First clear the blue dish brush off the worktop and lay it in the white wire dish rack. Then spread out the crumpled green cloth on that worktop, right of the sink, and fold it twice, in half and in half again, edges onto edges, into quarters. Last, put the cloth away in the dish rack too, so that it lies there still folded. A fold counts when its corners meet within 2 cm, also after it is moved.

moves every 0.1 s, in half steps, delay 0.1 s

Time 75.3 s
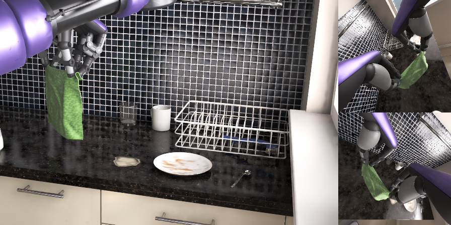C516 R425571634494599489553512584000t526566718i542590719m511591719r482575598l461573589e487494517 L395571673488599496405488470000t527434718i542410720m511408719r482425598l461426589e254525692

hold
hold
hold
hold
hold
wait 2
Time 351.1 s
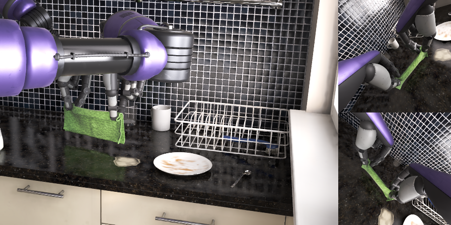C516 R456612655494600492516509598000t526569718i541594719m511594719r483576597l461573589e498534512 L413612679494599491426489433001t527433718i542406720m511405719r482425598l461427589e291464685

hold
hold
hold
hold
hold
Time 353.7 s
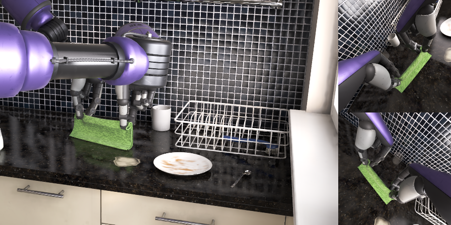C516 R464625669491599486516515597000t526569718i541594719m511594719r483576597l461573589e485541525 L421625693491598485427483434001t527433718i542406720m511405719r482425598l461427589e304469690

R510516519 L509516522
R512516519503500496500 L509514522502500499500
R511512517 L507512519503500496500
R506512515507500496500 L506512520506500495500
R508516516509502495500 L506516520506500495500
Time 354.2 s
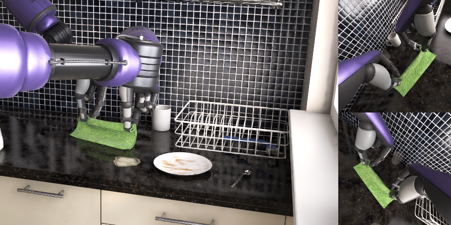C516 R467629675492599488516514598000t526569718i541594719m511594719r483576597l461573589e480543528 L424630699492599487426485434001t527433718i542406720m511405719r482425598l461427589e308473691

R509518513509502495500 L507518519507500496500
R509514513509500495500 L507516517509500495500
R506512511506500495500 L505512513508498494500e533526512
R503506505504500495500 Le532516506
R497500499 L497500504
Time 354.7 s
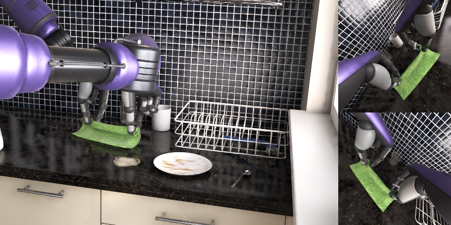C516 R470634679495600493517508598000t526569718i541594719m511594719r483576597l461573589e478546529 L427634703495600492426491433001t527433718i542406720m511405719r482425598l461427589e308478694

hold
hold
hold
hold
R502504504504500498500 L498508505504500498500
R506512511505500497500 L502514512505500497500
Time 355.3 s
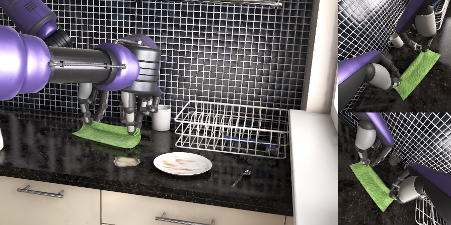C516 R470634679496600494517507598000t526569718i541594719m511594719r483576597l461573589e479546528 L427634704496600493426492433001t527433718i542406720m511405719r482425598l461427589e308479694

R506518512505500497500 L504518516505500497500
R506516511505500497500 L506516515505500497500
R503506505505500497500 L501508506
R499498498 L497500499
hold
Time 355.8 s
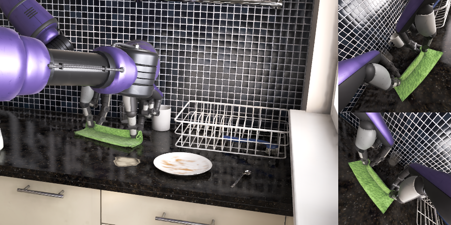C516 R472638683498600497517503599000t527569718i541595719m511594719r483576597l461573589e478549529 L429638707497600496426495433001t527433718i542406720m511405719r482425598l461427589e309484696

L497498499502500499500
L497500499
hold
hold
Rt502521492i498490496m499491495r499499501l501499501 Lt502478492i498509496m499509495r500500501l501501501
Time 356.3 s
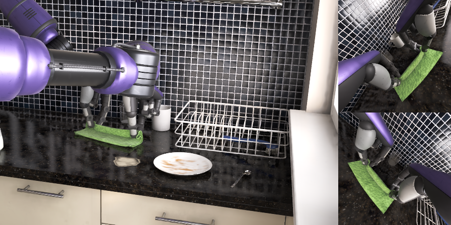C516 R472638683498600498517502599000t527569718i541595719m511594719r483576597l461573589e478549529 L429638707498600497426496433001t527433718i542406720m511405719r482425598l461427589e308484696

Rt501508496i499499498m500499497r499499503l501499503 Lt501490496i499501498m500501497r500503507l501501503
Rt500494499i500508500m500509499r500497509l501497508 Lt500505499i500491500m500492500r500505514l501503508
Rt500489500i500511500m500512500r500496515l502496513 Lt499510500i500489500m500490500r500503509l502504513
Rt499487501i500511501m500511501 Lt499512500i500490500m500490501r500501505
Rt500492501i500506501r500498508l501499507 Lr500500504l501501507
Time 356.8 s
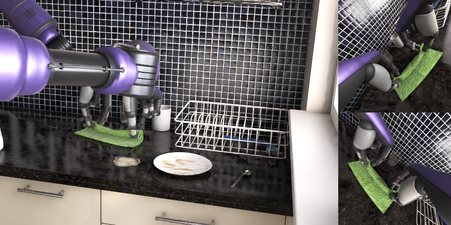C516 R472638683498600498517502599020t526560717i541605719m511606719r482571612l462568602e478549529 L429638707498600497426496433019t526441717i542395719m511395719r482429610l463432601e308484696

Rt500498500i500501500m500501500r500500503 Lt500502500i500499500m500499500
Rm500499500r500500502 Lr500500504
Li500499500m500501500r500500503
Lt501495499i499501500m500502499r500500501l501500499
Lt501492498i499502499m500503498r500500495l501499495
Rt500504500i500499500m500499500r500500498l501500499 Li499503499
